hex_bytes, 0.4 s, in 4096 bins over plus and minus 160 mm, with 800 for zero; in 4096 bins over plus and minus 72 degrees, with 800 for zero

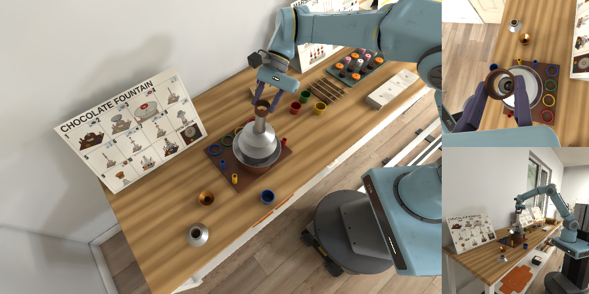R 67 458 400, -43 67 -61, -82 0 57, 38. Camera 1555, -6 87 50, 100 7 0

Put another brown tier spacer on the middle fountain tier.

7B4806834800800800992
